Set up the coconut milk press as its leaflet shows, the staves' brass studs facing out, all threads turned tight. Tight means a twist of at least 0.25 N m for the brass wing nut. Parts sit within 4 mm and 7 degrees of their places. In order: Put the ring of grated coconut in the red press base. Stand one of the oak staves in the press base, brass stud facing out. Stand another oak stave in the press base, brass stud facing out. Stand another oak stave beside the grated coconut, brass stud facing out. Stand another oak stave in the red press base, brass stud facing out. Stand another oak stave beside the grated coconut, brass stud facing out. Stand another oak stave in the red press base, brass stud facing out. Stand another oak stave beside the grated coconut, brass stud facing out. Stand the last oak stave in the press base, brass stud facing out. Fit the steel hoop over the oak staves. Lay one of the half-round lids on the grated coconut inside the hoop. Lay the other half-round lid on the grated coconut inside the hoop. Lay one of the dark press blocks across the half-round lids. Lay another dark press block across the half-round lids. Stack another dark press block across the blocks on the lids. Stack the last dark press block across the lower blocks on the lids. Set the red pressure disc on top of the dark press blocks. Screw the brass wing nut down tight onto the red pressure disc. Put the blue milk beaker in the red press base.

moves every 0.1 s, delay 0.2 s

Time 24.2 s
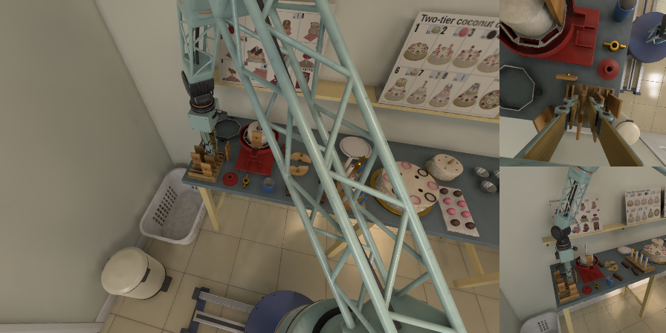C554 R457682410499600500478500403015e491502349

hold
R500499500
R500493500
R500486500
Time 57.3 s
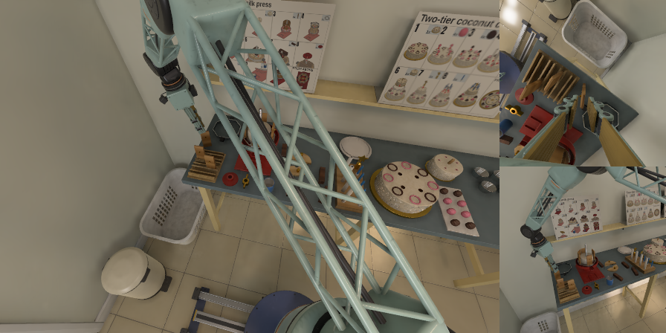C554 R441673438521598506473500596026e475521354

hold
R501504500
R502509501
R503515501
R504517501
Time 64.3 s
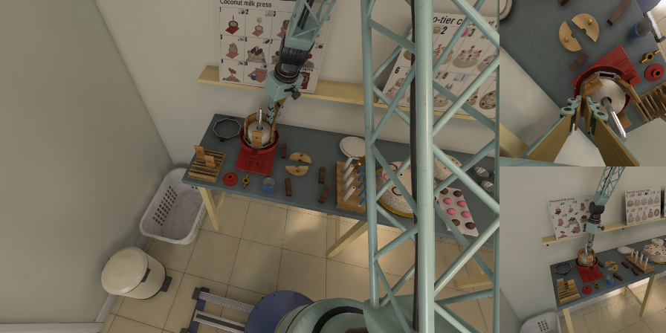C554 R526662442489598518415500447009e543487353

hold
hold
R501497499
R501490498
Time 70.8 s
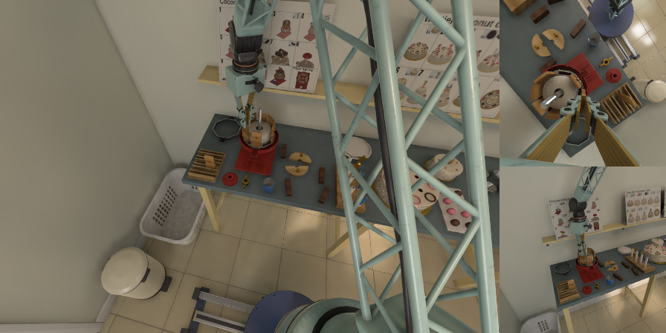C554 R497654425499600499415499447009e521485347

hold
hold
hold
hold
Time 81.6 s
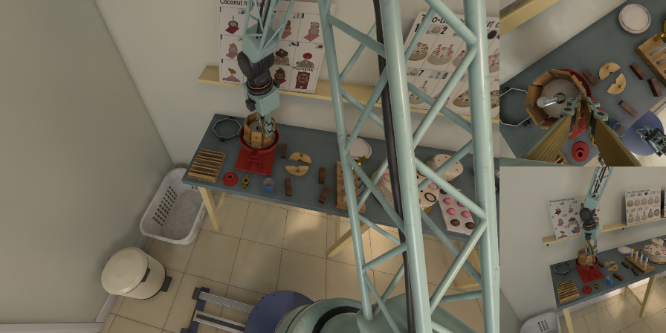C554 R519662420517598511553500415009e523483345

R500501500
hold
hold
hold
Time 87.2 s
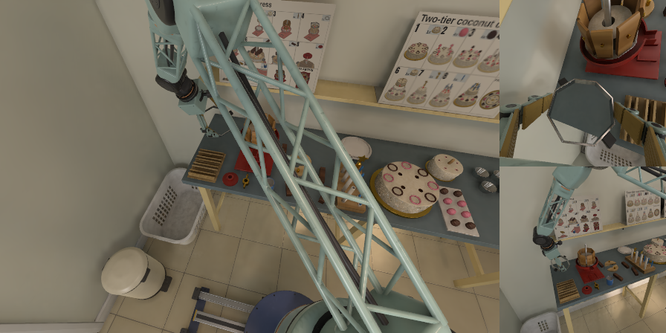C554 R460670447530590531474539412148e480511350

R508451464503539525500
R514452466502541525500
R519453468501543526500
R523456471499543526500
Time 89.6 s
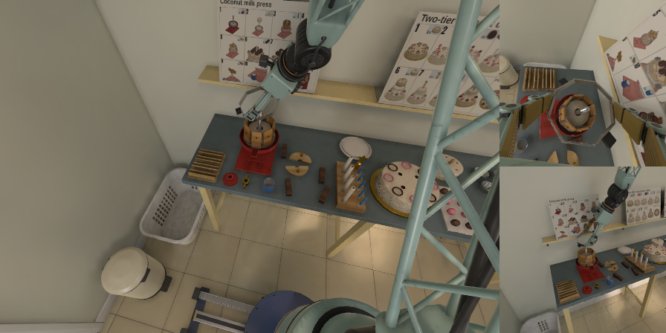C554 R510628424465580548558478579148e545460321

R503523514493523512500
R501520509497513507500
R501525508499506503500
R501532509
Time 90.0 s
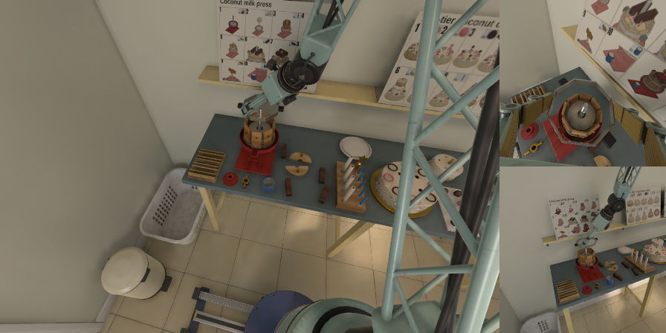C554 R511637430467579552584499555148e544467331

R502534508
R502529506
R501524503
R500517501
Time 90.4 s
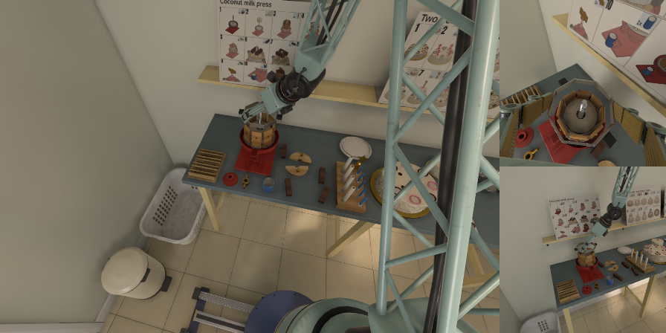C554 R512651434467579552585500553148e544476342

hold
R500501499
hold
hold
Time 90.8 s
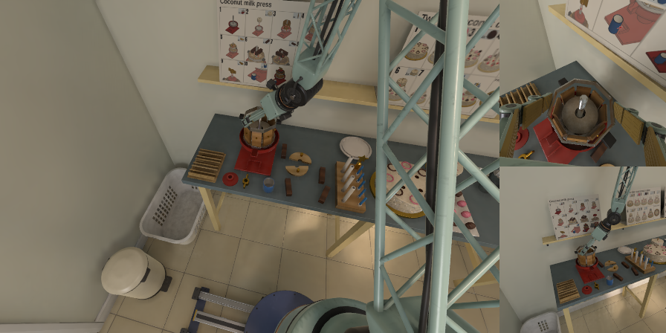C554 R512655434468579552585500553148e544479346

R500500500
R500502500500501501500
R500504500
R500505499
R500505499
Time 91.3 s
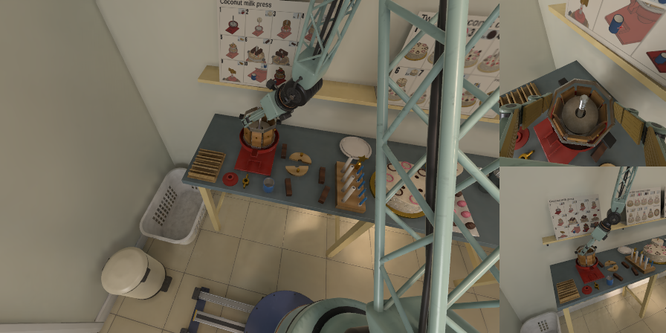C554 R512656434468579552585500553148e544480346

R500505500
R500506500
R500505500
R500505500
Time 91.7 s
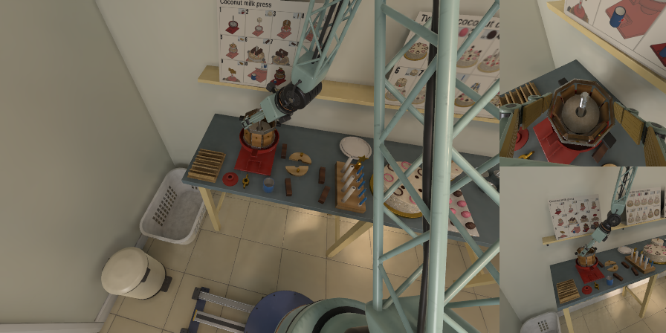C554 R512659434467579552585500553148e543482348

R500505500
R500505500
R500505500
R500506500
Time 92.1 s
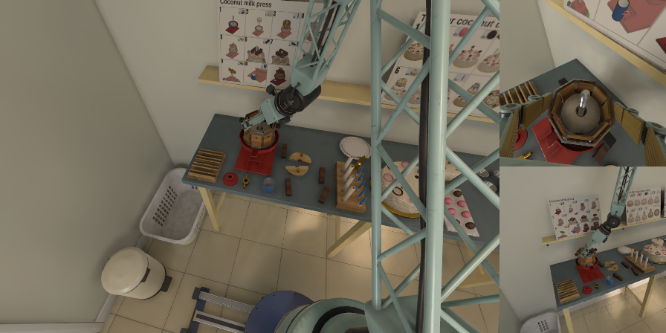C554 R512661434467579552585500553148e543484350

R500506499
R500505499
R500504500
hold
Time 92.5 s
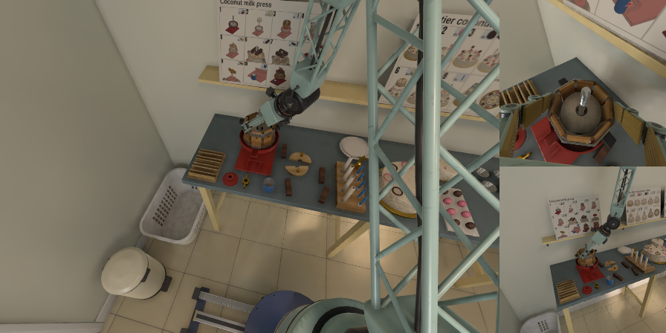C554 R512664434467579552585500553148e543486352

hold
hold
R500501500500500500513
hold
hold
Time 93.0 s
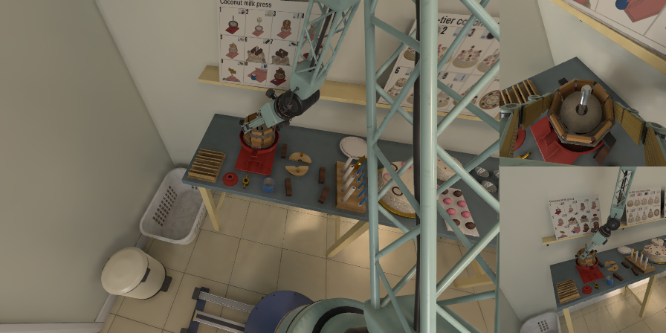C554 R512664434467579552585500553148e543486352

hold
hold
R502496497
R504490493
R507482489501498499500
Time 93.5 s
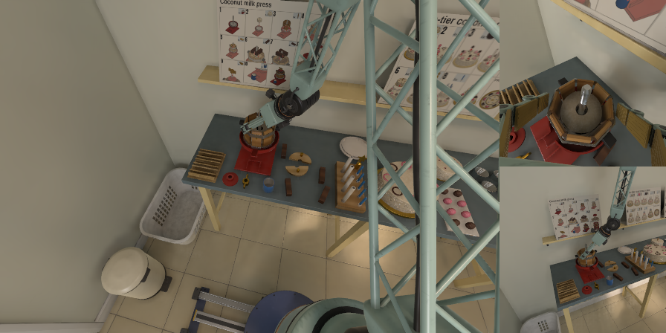C554 R512665434467579552585500553161e543486352

R509478488502495496492
R515474488505485490500
R521469489507475483469
R524473489506471480500
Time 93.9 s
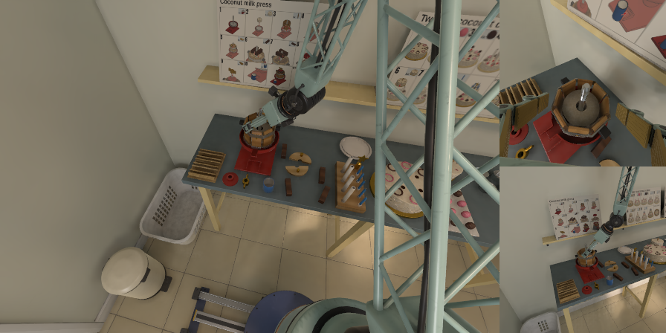C554 R515657429468579553582495557161e546478344

R523482489503471480500
R522490490502473481473
R522495491501475483500
R519499490500477485500
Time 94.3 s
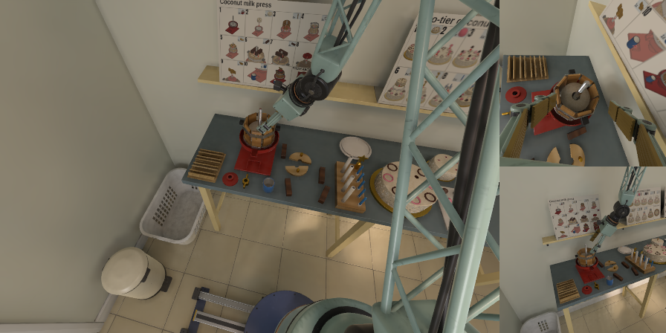C554 R525647425469583546548471583127e552469335

R518503490499478485500
R518506489499478486479
R518509488499478487500
R518512487499477487500
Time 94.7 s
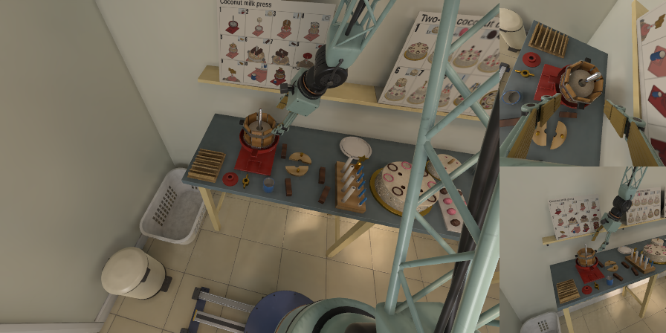C554 R533647421474589537509464593107e555468333

R517514486498476487477
R518517485497475488500
R519522485496474488500
R520525483496471487477
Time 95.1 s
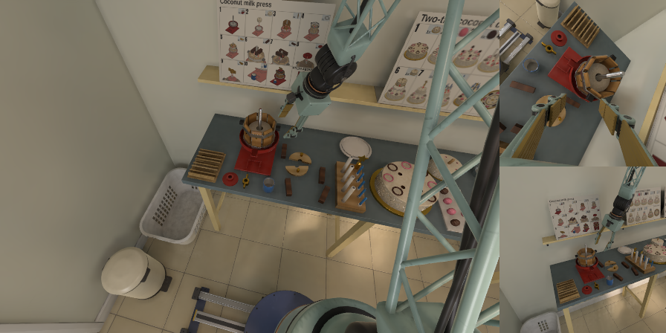C554 R540651415479594528471466590074e557469335

R520530479495467487500
R521535478494463487471
R522543477492459488500
R521548477490457489500
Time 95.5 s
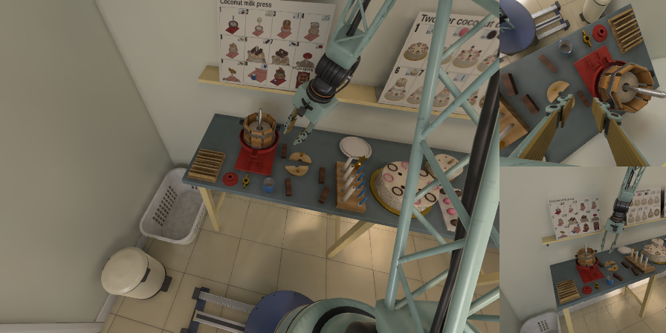C554 R549662408485598514429479568040e559476343

R518552479489458491500
R513552484490462493500
R507541488493475495500
R502527494496489497500
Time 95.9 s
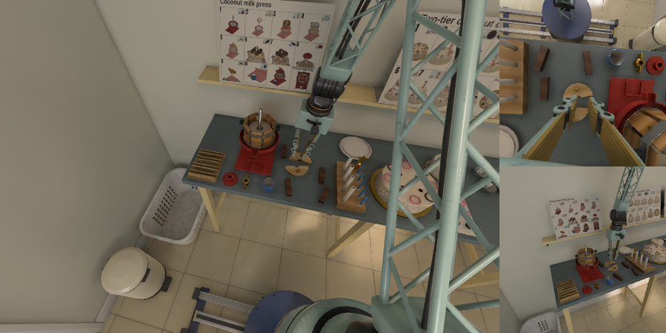C554 R557682399495600495401496516028e559492358

R499512497
R499505499
R500501500500500499500
hold
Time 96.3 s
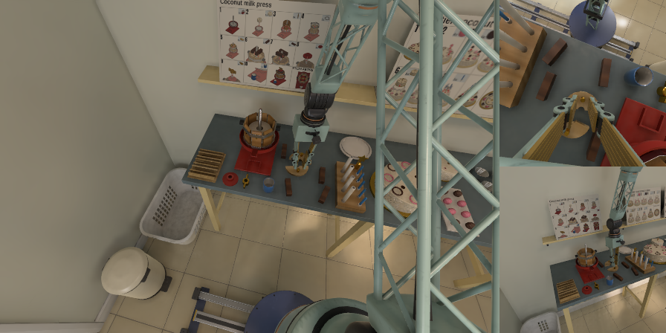C554 R558692397499599489400499499028e558498363

R500500500
hold
hold
R499506500
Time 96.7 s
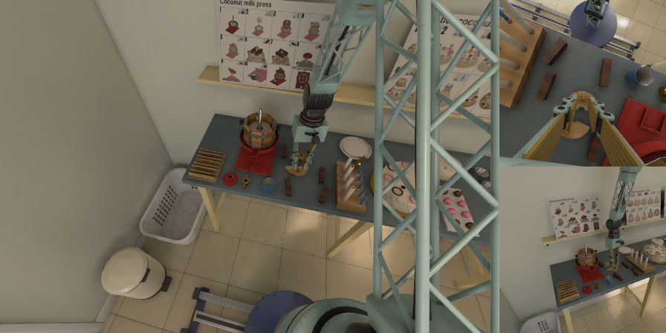C554 R558692397500599489400500499028e557498363

R499513498500501500500
R499518498
R500517498
R500510499
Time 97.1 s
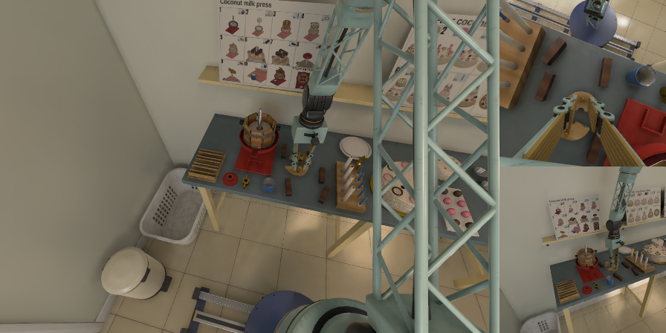C554 R558696396500599489400500500028e557502365

R500504500501500500472
hold
R500500499
hold
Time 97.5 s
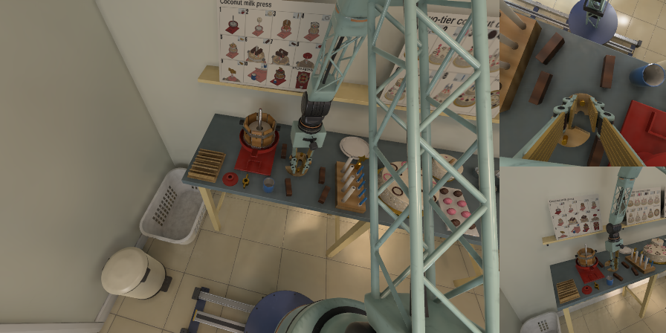C554 R558699396500599490400500500027e557504367

hold
hold
R500499500
R500494500
R499487500
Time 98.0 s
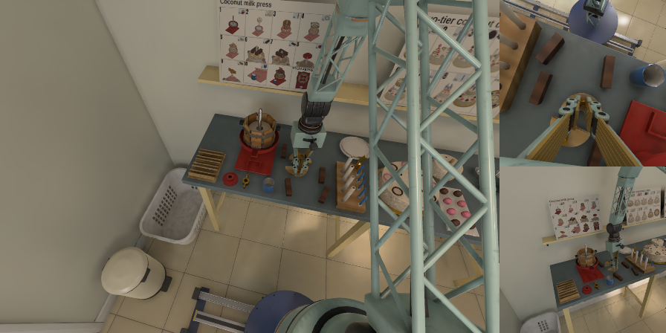C554 R558699396500599490400500500012e557503366

R493479499
R486472498
R476463498
R468454498
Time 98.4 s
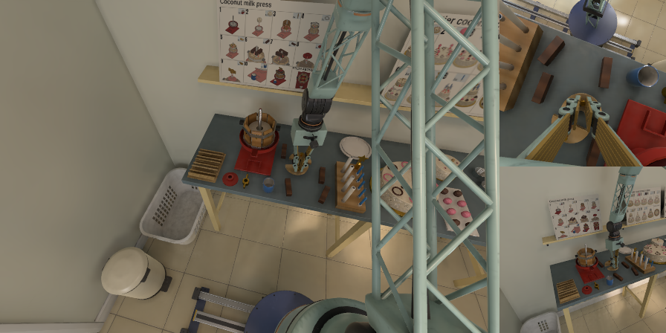C554 R556693396500600490400500500012e555497362

R464448498499501500500
R464447499499503501500
R464448503498504502500
R464449507498505502500
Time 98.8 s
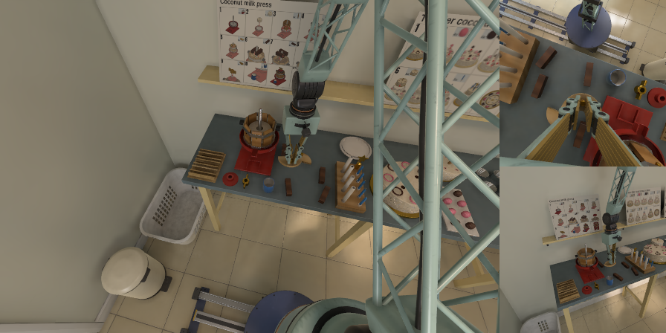C554 R543674395501600491400501501012e545482348

R465453516498506501500
R465460524499507501500
R464471536499508501500
R464482544499508501500
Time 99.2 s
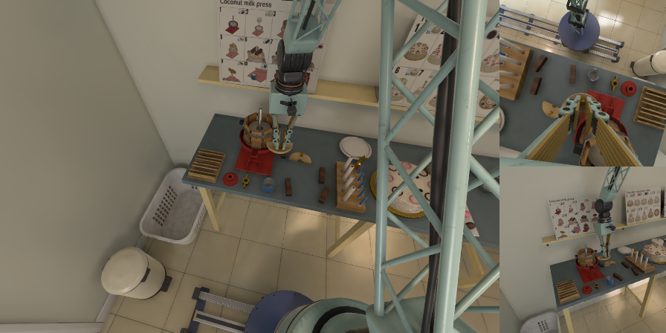C554 R528653399500600490400501509012e538473338

R466493548500507501500
R470500544501506502500
R480505533502504502500
R490509522502503501500
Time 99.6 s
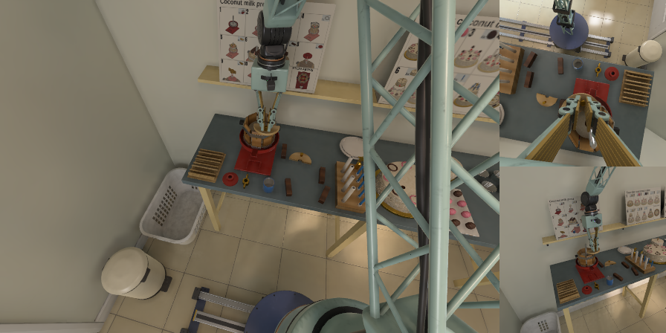C554 R514646416499599488402502519012e531481345

R497511514
R500512510
R501508506
hold
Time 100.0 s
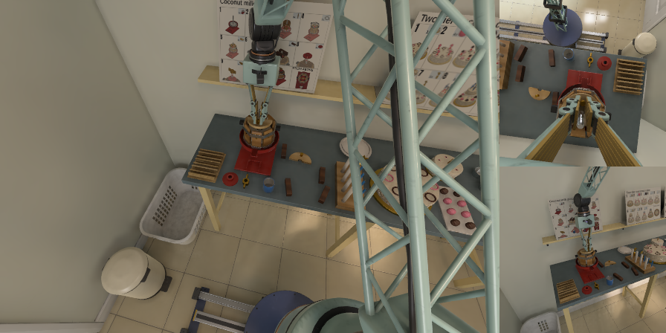C554 R510649425498599489403501523012e530486350

hold
R500503500502500500500
R500506501
R500511500
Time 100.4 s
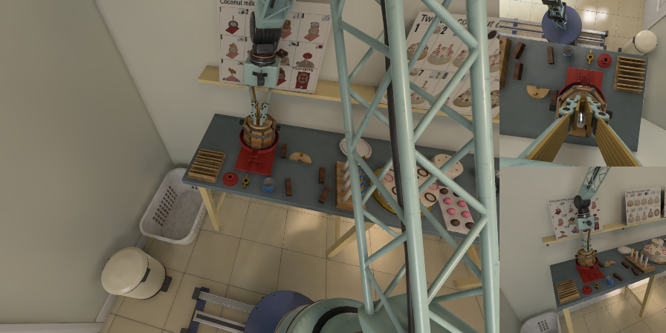C554 R510651426498599490403500523012e530486350

R500515500
R500519500
R500519500
R500516500
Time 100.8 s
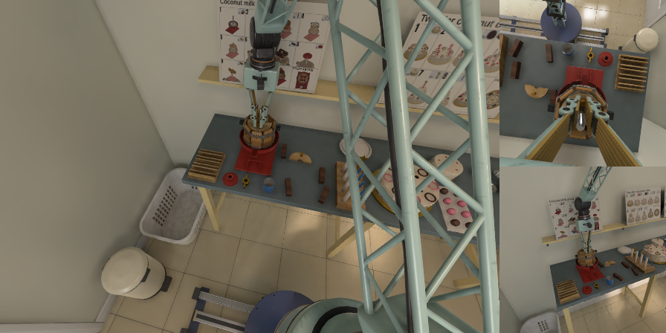C554 R510656426498600491403500523012e529489353

R500511500
R500506500
R500503500501499500510
R500500500500499500508
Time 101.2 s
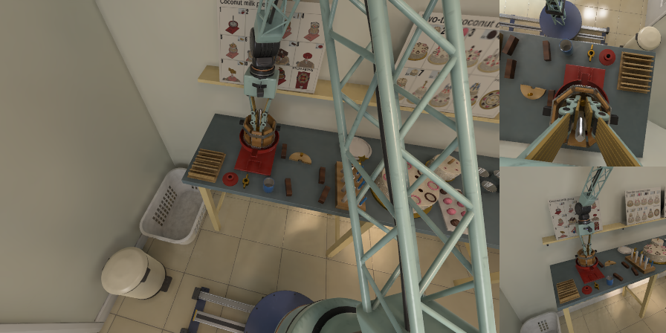C554 R510662426498600491403500523012e529492355

R500500500500500500500
hold
R500499500
R501493501
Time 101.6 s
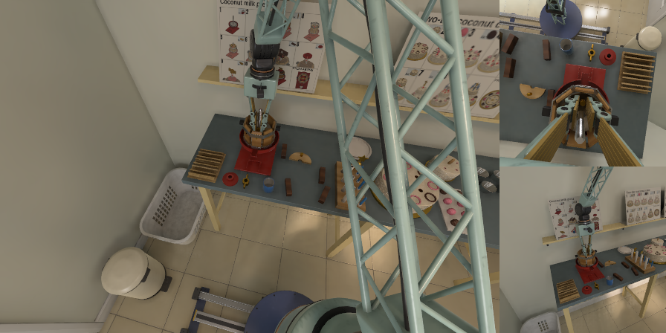C554 R510662426498600491403500523021e529492355

R501487501
R501483500
R501484498
R505482492501500500500
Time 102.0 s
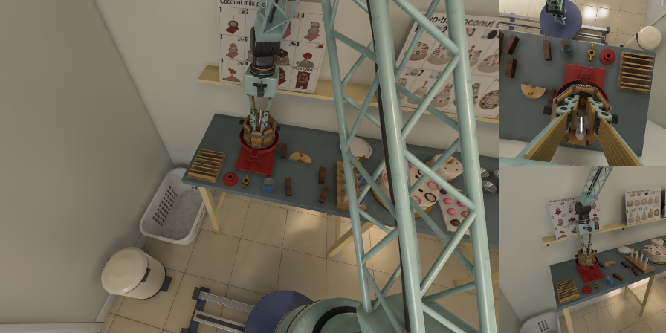C554 R510659427498600491403500523021e529489353

R512479484502500499503
R524481477502501499500
R535489476502502499504
R547503480502502499500
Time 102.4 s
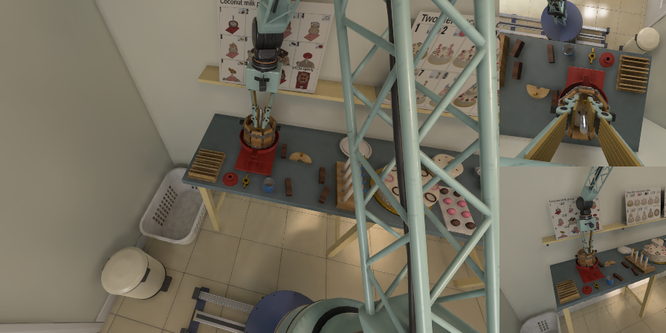C554 R514651422498600494403500523023e532480345

R552515486501502499500
R553526493501502498500
R550531499501502498504
R546536504501502498500
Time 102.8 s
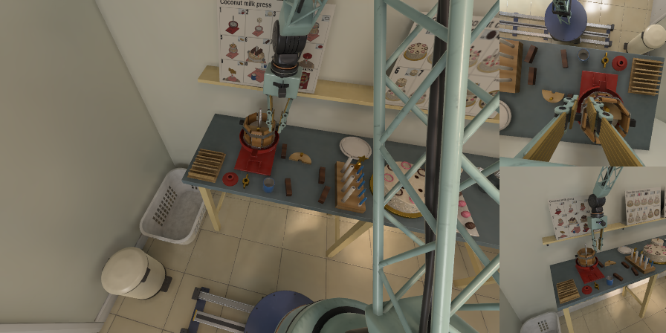C554 R533653414498600497403499526025e544477344

R545540508501502498500
R543545510502502499500
R540546510502502499500
R533547510
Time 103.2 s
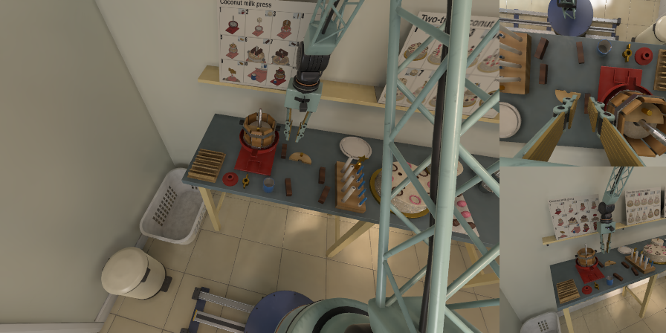C554 R553669416499600499404499528029e555487354

R524547509501502498500
R513537506
R505525503
R500511501
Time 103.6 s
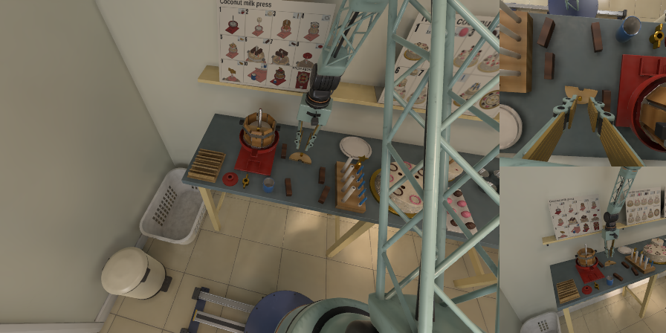C554 R565688420499600499405499531029e563501365

hold
hold
hold
R500507500
